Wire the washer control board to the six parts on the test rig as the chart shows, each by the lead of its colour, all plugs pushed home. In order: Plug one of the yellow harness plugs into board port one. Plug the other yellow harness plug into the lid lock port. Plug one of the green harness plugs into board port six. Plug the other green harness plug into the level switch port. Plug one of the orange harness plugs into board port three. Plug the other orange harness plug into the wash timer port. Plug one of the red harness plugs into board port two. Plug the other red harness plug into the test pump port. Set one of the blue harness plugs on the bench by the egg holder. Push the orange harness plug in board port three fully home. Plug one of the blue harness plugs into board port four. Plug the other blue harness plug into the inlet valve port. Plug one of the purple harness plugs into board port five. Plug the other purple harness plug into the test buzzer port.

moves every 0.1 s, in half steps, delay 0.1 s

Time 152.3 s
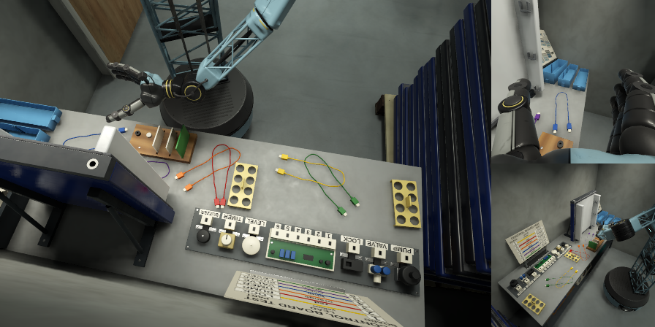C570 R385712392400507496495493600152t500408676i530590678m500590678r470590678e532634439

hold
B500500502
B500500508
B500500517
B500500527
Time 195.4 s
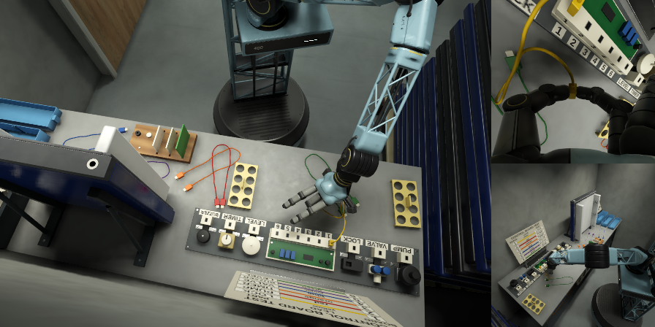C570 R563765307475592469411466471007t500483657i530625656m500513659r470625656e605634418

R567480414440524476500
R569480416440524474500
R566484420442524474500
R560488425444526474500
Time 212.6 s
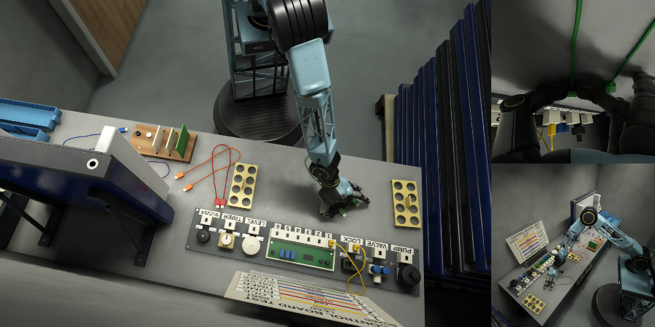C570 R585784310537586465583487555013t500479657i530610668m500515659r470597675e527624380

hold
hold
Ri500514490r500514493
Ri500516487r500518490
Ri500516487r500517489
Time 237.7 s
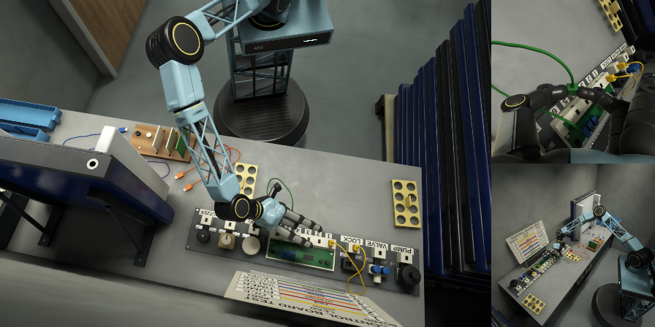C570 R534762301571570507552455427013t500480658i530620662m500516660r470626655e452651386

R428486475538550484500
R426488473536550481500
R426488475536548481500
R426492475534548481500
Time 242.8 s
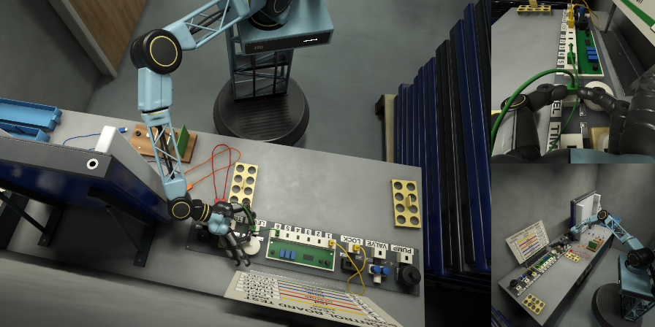C570 R502770290585550482479500402013t500480658i530620662m500516659r470626655e434667394

R504528500r500494506
R504526500500500498500r500494506
R506526501i500499501r500489511
Ri500497503
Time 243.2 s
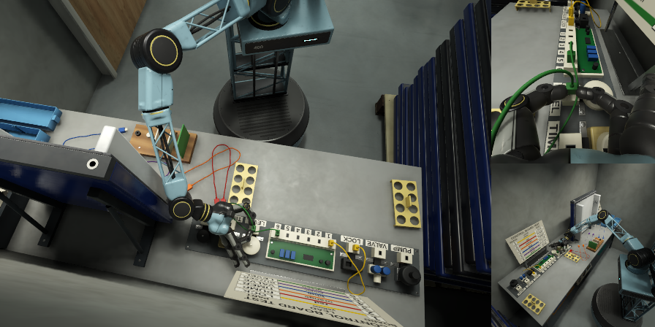C570 R502771290583552481479498402013t500479658i530621660m500514659r470628654e435666394

Ri500498502r500495505
hold
R504520500
R502510500
R500498500
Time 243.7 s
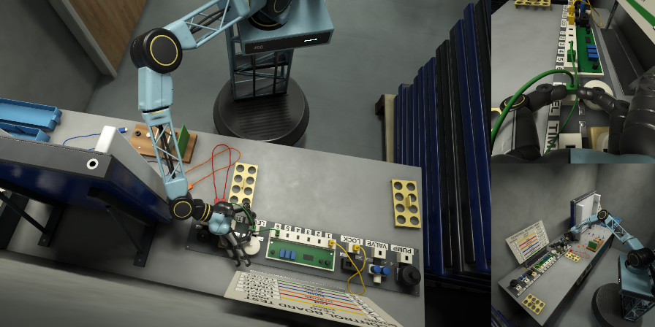C570 R502771290583552481479497402013t500479658i530620662m500514659r470626656e435666394

R500496500
R500496500
Ri500502498r500502498
Rr500504496
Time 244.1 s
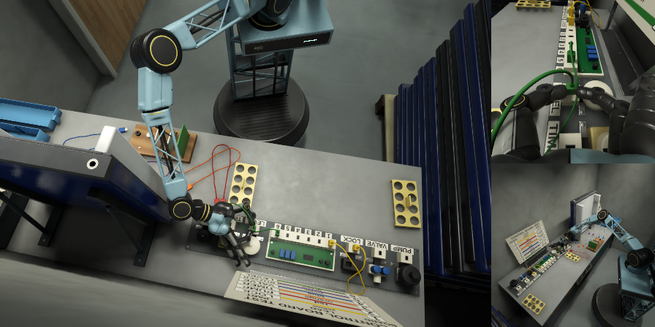C570 R502771290584552481479498402012t500479658i530620661m500514660r470625656e435666394

hold
Rr500501498
hold
Rt500500499i500505496m500505500r500496504
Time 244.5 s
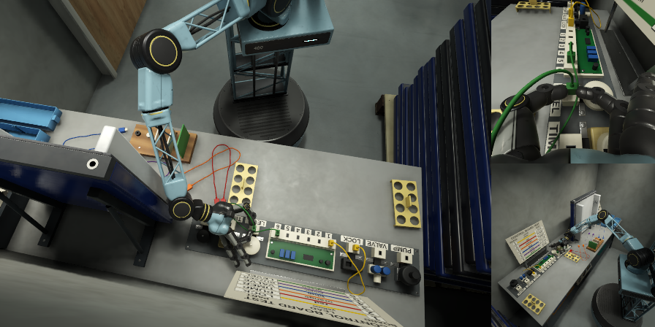C570 R502771290584551481479498402012t500479658i530618663m500515660r470628654e434666394

Rt500496500m500510500r500497503
Rt500492501i500505496m500515500r500497503
Rt500490499i500505496m500514500r500496504
Ri500503497m500506500r500497503
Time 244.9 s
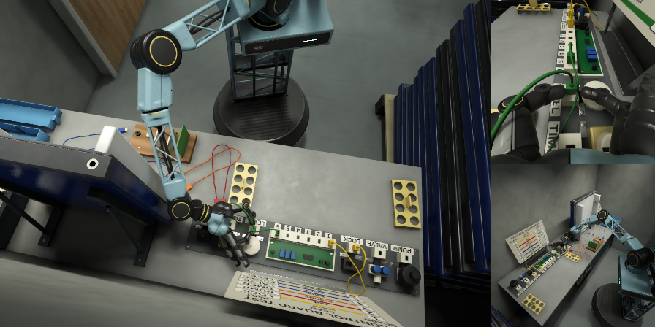C570 R502770289584550481479499402028t500474659i530622659m500525660r470625656e434667394

Rt500497499m500500501
Ri500502498m500498500
Rt500501501
Ri500504496
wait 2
R498498504502502502500r500499501
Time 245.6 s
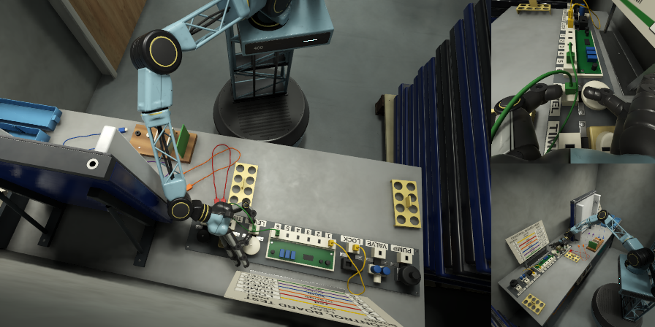C570 R501770289584550481479499402035t500470658i530622659m500528660r470624657e434667394

R491494505503504508500
R479486506506510519500
R470480503509514527500
R462472496511520533500r500501499
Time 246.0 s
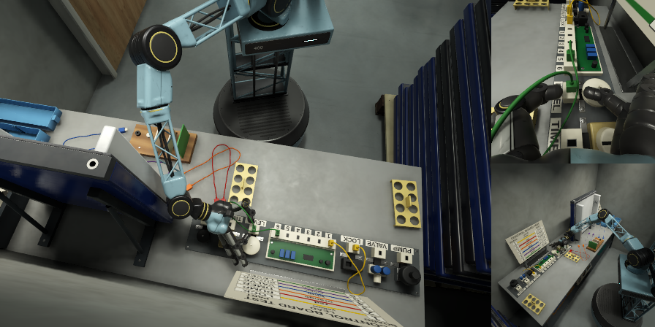C570 R499770290581556480476500403034t500470658i530622659m500528660r470623658e435661395

R457474490513524535500
R452474479512526537500
R451476471515524536500r500501499
R458476462515518534500
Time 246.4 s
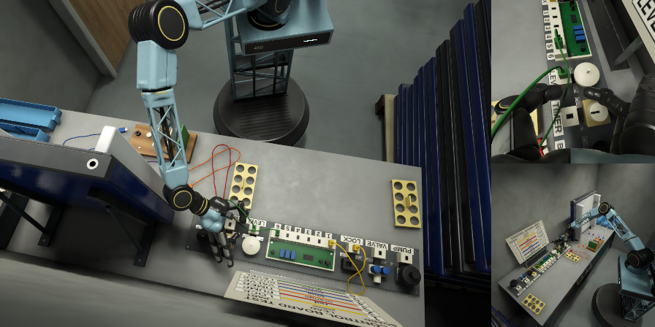C570 R490765288562574474461500408034t500470658i530622659m500528660r470624657e445641395

R462474456515510530500
R468462457513506527500
R469448463512504525500
R476426474508502521500
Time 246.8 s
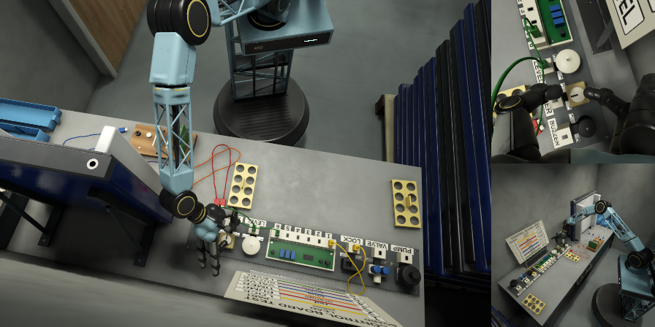C570 R482759280544587477452501412034t500470658i530622659m500528660r470625657e461632389

R483412486507500515500
R490422495505500511500
R494444499
R498472500502498504500
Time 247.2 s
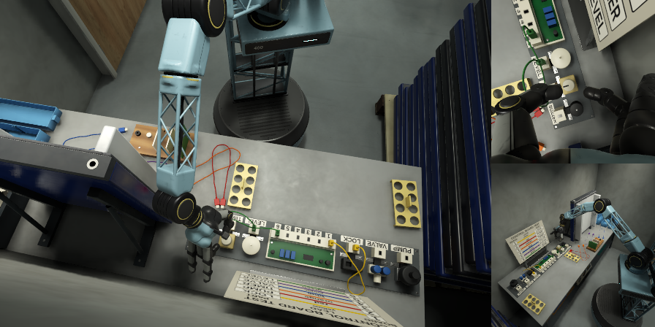C570 R477744277534592480451500413034t500470658i530622659m500528660r470625657e471624389

R498490500
hold
hold
hold
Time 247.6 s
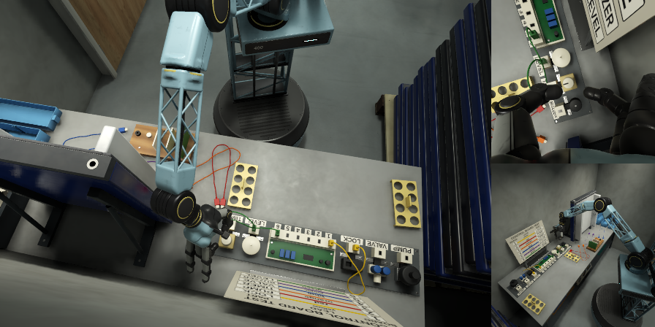C570 R477740277533593481452499413034t500470658i530622659m500528660r470625657e473623390

R494502503500500504500
R487504509499498510500
R476508516498496522500
R465512525497492532500
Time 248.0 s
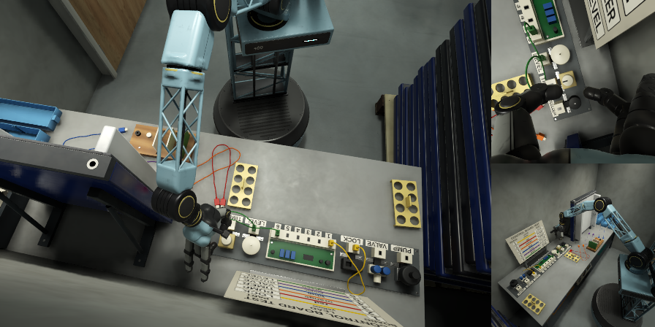C570 R475741278529594481452497412034t500470658i530622659m500528660r470625657e474622390

R452518534494488542500
R440522540493484550500
R433526546491478555500
R431528547491472555500
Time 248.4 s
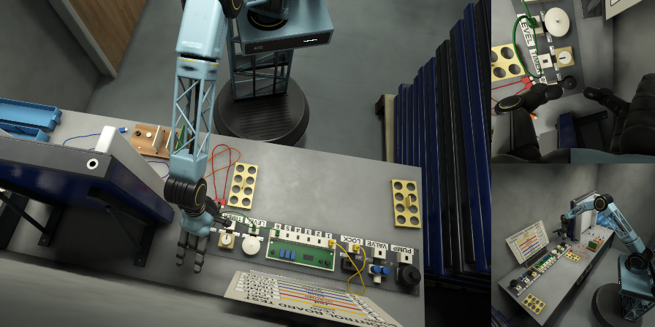C570 R464745285503598478464481409034t500470658i530622659m500528660r470625657e482614392

R431528549489466553500
R430530553489462549500
R434532558488456543500
R438534562491452535500
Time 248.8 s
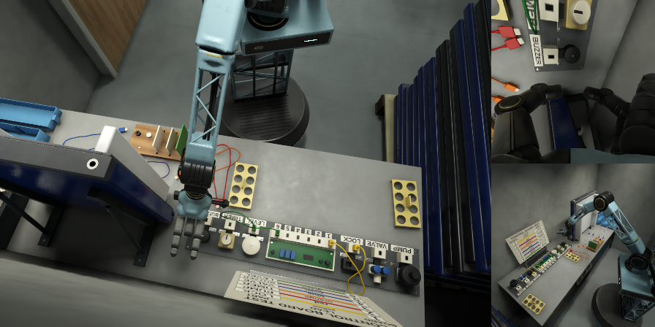C570 R450750294477592468495466406034t500470658i530622659m500528660r470625657e493608394

R445532565496450524500
R454530564498450516500
R464528561501456508500
R475524552504466502500
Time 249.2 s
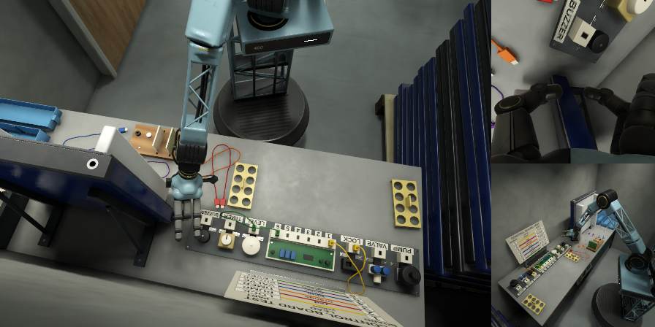C570 R439757307476587456533465412034t500470658i530622659m500528660r470625657e489605398

R482520544506472499500
R484518543506472497500
R482518544508474497500e396508552
R484516545511476495500e402512553
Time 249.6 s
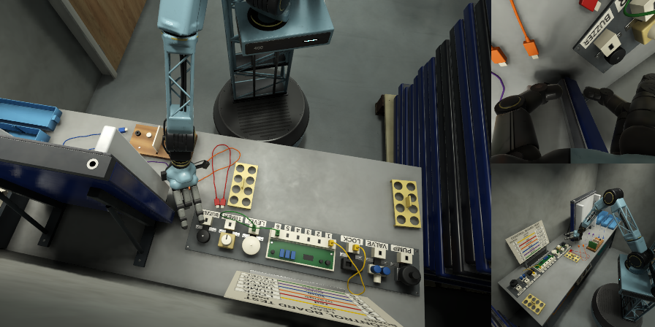C570 R436761316485588456551469420034t500470658i530622659m500528660r470625657e471605406

R488518545515476493500e406516553
R485518547515476491500e411520551
R483520553517474492500e415522550
R483526567523468490500e409532551
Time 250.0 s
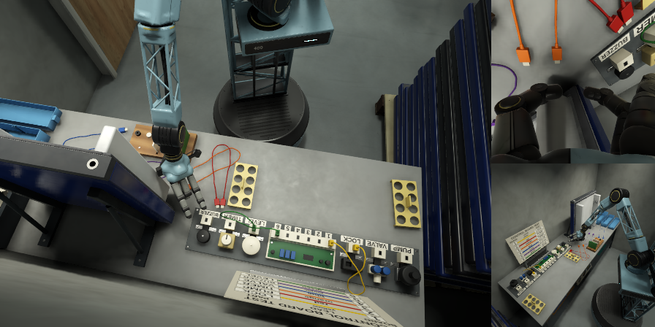C570 R433765325494593463563474426034t500470658i530622659m500528660r470625657e454607416

R480536578529466489500e411542548
R481542574529470489500
R486546559527478491500
R492542539519486494500
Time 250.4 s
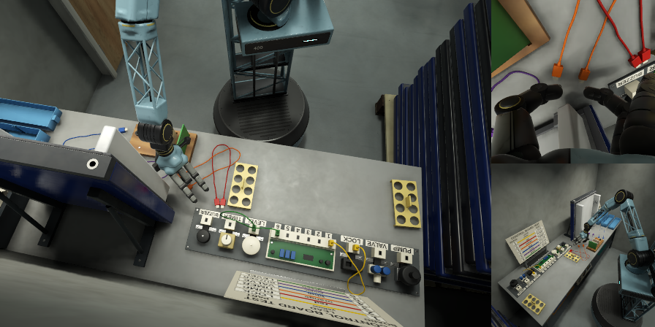C570 R430771339505597478575482436034t500470658i530622659m500528660r470625657e439614424

R496538522513492495500
R499528512506496499500
R500518502
hold
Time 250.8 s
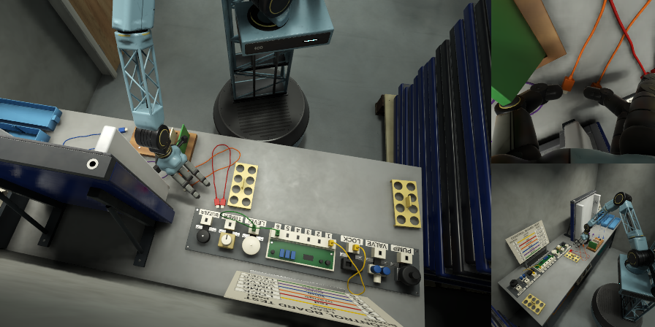C570 R429779344509599488579485441034t500470658i530622659m500528660r470625657e434620423

R500502500
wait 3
R500502502
R497502508500498500500
R497504512
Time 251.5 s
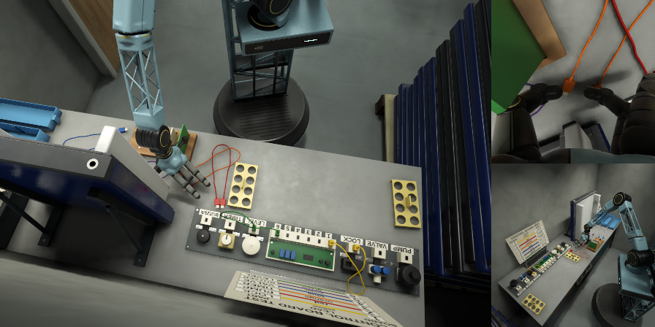C570 R429780344509599488579486441034t500470658i530622659m500528660r470625657e434621422

R497506510500498500500
R498508504
R498512500
R500512500
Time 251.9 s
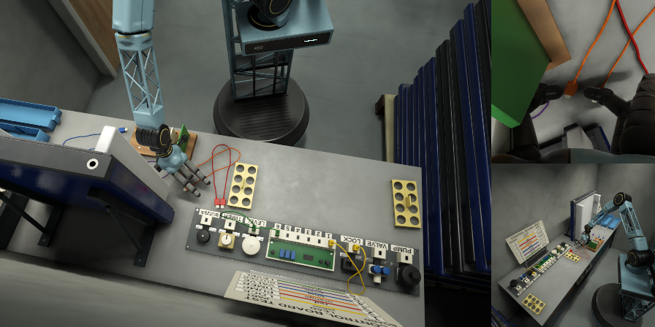C570 R429781346510599489580486442034t500470658i530622659m500528660r470625657e433621423

R502512500
R500512502
R500512502
R500512500
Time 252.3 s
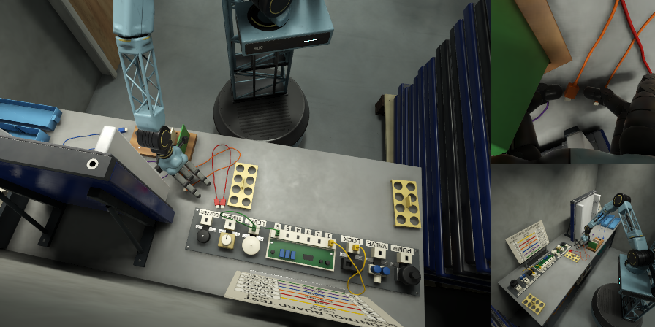C570 R429783346510599489580486442034t500470658i530622659m500528660r470625657e432623422

R502512500
R500498500
hold
hold
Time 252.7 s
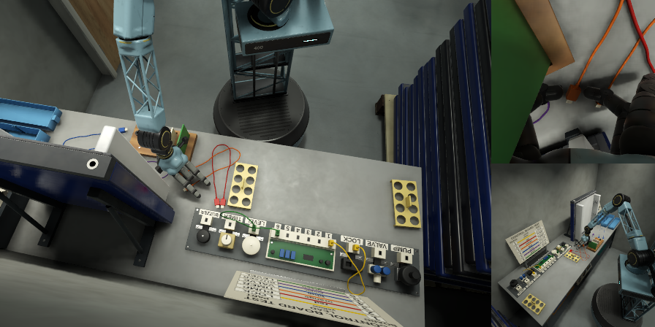C570 R428784346509599489580486442034t500471657i530622659m500528660r470625657e432623421

R502502500
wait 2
Rt500502500i500503497m500498500
Rt500505500m500495500
hold
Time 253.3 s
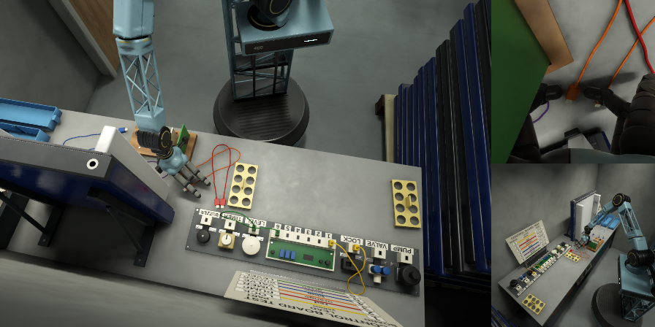C570 R428784346509599489580486442034t500471658i530622660m500527660r470625657e432623422

Rt500504500i500503497m500495500
Rt500503500m500495500
R500500500t500503500m500495500
Rt500503500m500495500
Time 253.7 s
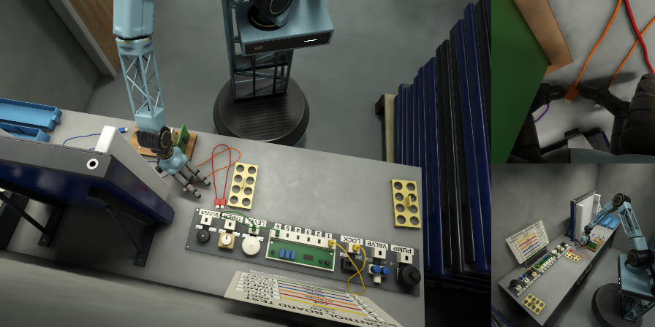C570 R429784346509599489580486442023t500475658i530621661m500522660r470625657e432624422

Rt500499500m500499500
Rt500506496i500502498m500488494r500496504
Rt500513492i500498501m500478487r500493506
Rt500518489i500495504m500474482r500493506
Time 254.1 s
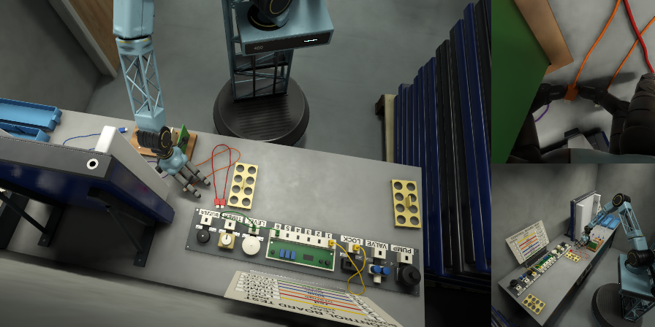C570 R429784346509599489580486442018t500476658i530620661m500518659r470624657e432624422

R500502500i500494505m500477485r500492506
Rt500519490i500495503m500474485r500492506
Ri500497502r500492506
R500502500i500497502r500492505
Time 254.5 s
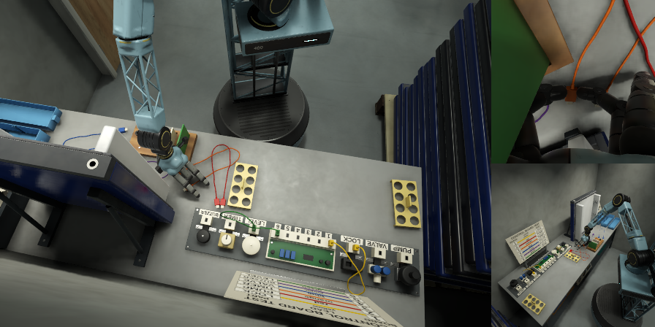C570 R428784346509599489580486442014t500478657i530612667m500516658r470616664e432624421

R502504500t500519489i500494504r500492505
R502506500i500495503m500473483r500492505
Rr500492504
Ri500498501r500494503
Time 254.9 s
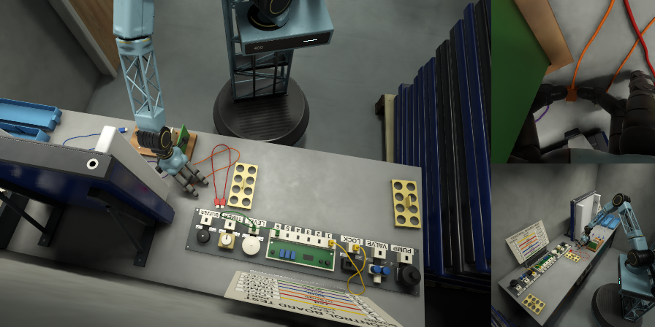C570 R428784346509599489580486442014t500479657i530606672m500516659r470605672e432624421

Ri500497501r500496502
Ri500497502r500496502
Ri500496502
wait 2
R502502500
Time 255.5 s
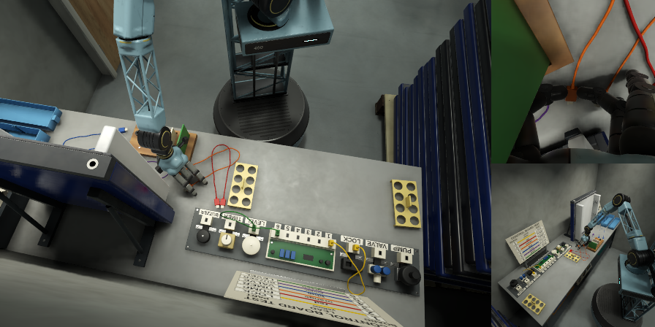C570 R428784346509599489580486442014t500479657i530599675m500516659r470596676e432624421

R502496498i500498501m500473484r500498500
R502486498500500500500
R504474496502500502500
R508458497
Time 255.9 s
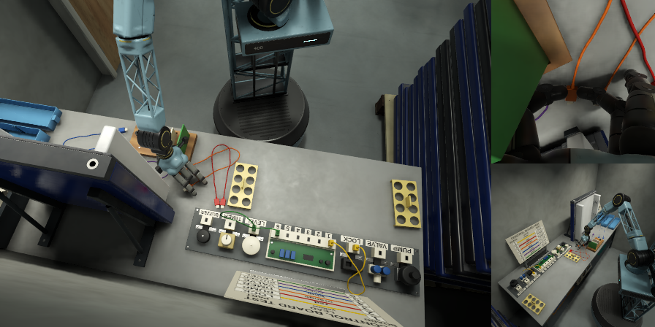C570 R429783346509599489580486442014t500479658i530598675m500516659r470594676e433623422

R513446495
R516436498500500502500
R522428496500500504500
R533424495500500504500
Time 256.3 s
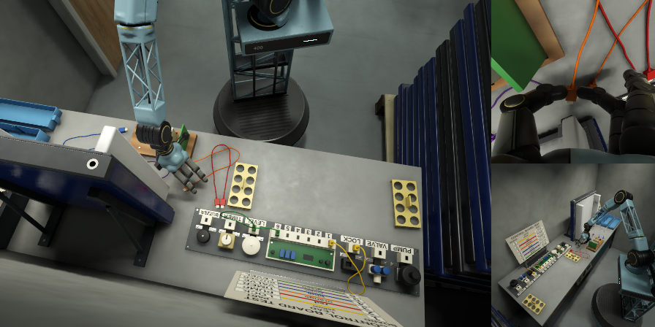C570 R431772345507599489580488441014t500479658i530598676m500516659r470594676e437616424

R536420498500500504500
R538416502498502504500
R542414506498504504500
R545410512498506504500
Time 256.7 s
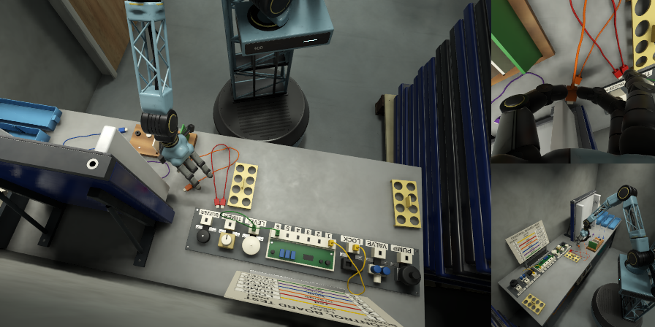C570 R439756345504599487580489441014t500479658i530598676m500516659r470594676e447603428

R547410517498508504500
R548406521498508504500
R548406525497510506500
R546404525499510506500
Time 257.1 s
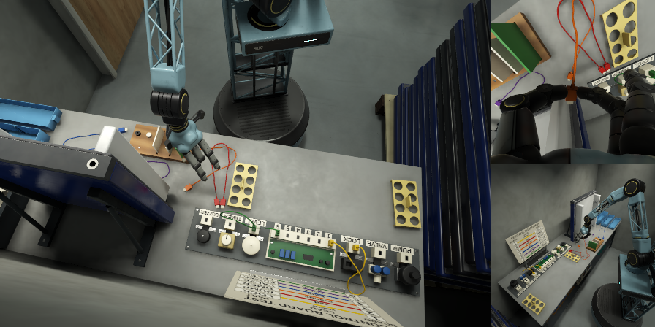C570 R448737349500599485577490437014t500479658i530598676m500516659r470594676e461589437

R546404523499510506500
R542404518498510504500
R539404514498510504500
R533404507497510506500
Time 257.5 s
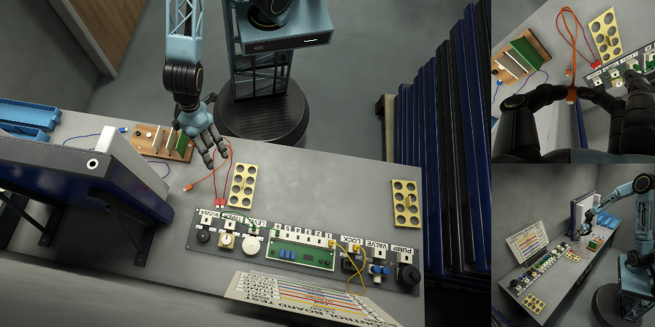C570 R457718353495598483572492431014t500479658i530598676m500516659r470594676e478577449

R530404501499510506500
R528404499499510506500
R526404499497508506500
R526404499497508506500
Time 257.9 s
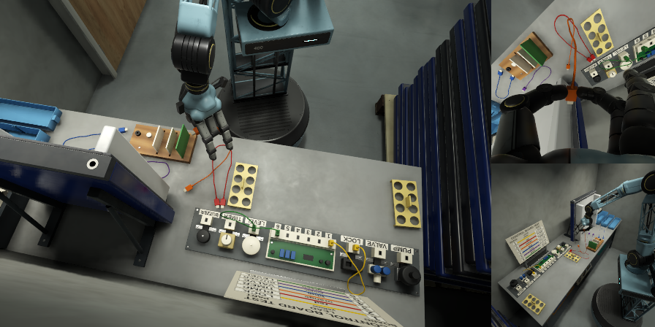C570 R463699353489598482568494427014t500479658i530598676m500516659r470594676e493570459

R524404498497510506500
R522404496500510504500
R521404494500508504500
R519404494502508504500
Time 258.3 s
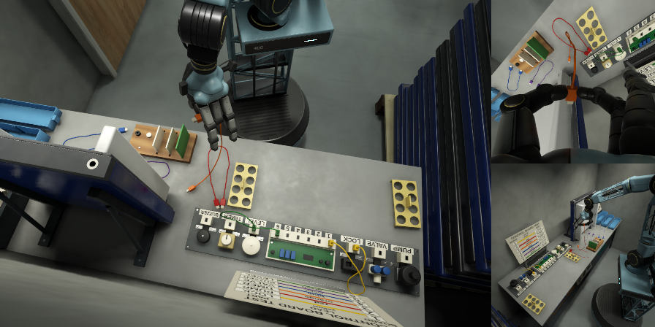C570 R468679353484597481563495423014t500479658i530598676m500516659r470594676e504567468

R515404491502506504500
R513402491502506502500
R511402491502506500500
R509404491502506500500
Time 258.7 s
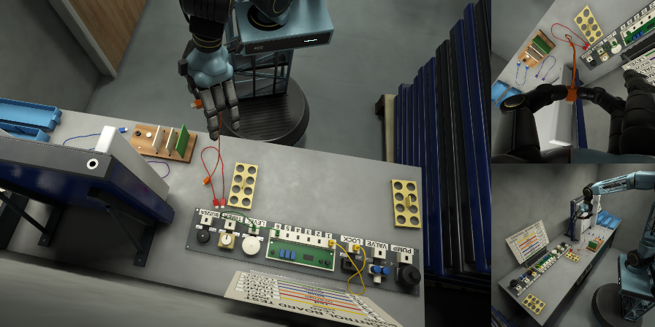C570 R471659352481596482560497420014t500479658i530598676m500516659r470594676e510566473

R509406491502506500500
R509416491504504502500
R509430493504504502500
R505450492
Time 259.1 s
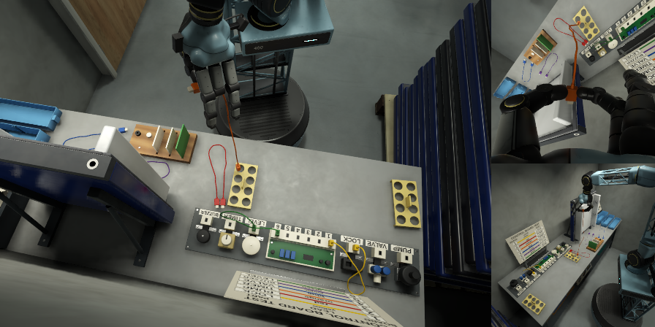C570 R473641350480597484557498418014t500479658i530598676m500516659r470594676e512566474

R502466496502502500500
R502480498
hold
hold
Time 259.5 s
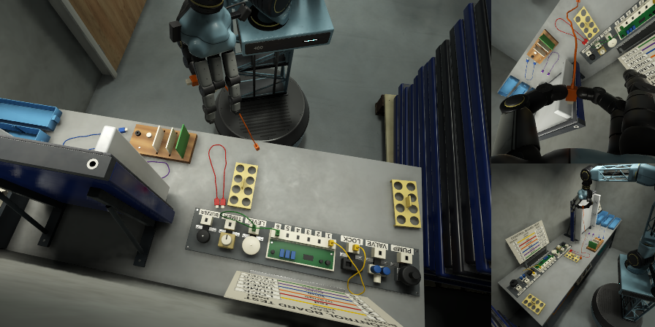C570 R474635350479597485556499417014t500479658i530598676m500516659r470594676e511566473

hold
hold
hold
hold
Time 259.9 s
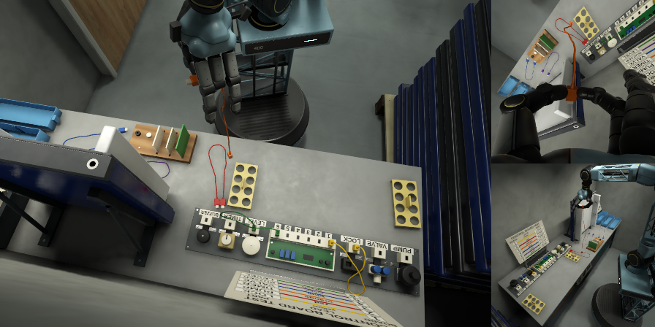C570 R474635350479597485556500417014t500479658i530598676m500516659r470594676e511566472

hold
hold
hold
hold
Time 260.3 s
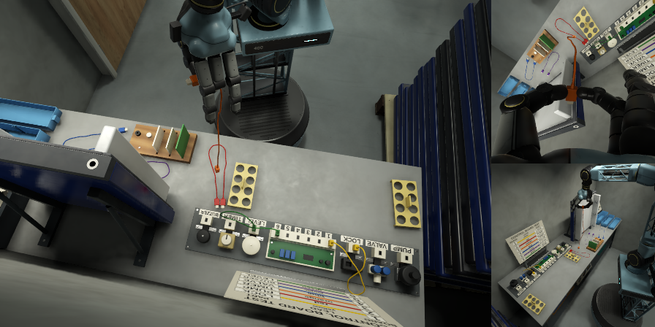C570 R474635350479597485556500417014t500479658i530598676m500516659r470594676e511566472

hold
hold
hold
hold
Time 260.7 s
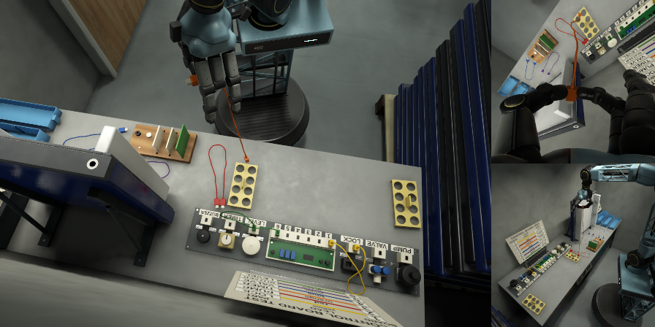C570 R474635350479597485556500417014t500479658i530598676m500516659r470594676e511566472

hold
hold
hold
hold
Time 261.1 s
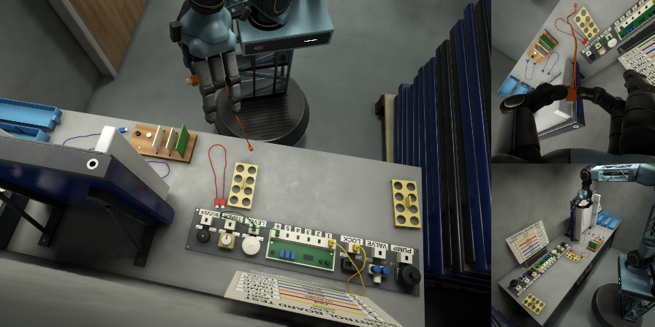C570 R474635350479597485556500417014t500479658i530598676m500516659r470594676e511566472

hold
hold
hold
hold
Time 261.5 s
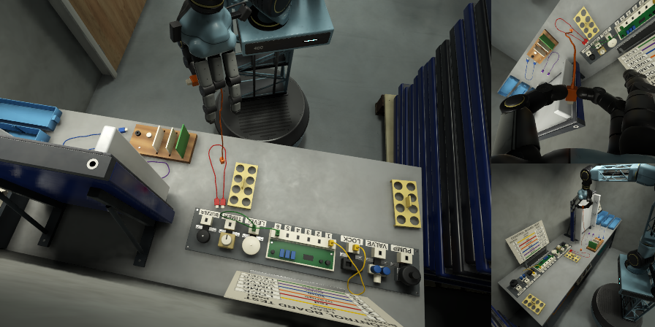C570 R474635350479597485556500417014t500479658i530598676m500516659r470594676e511566472

hold
hold
hold
hold
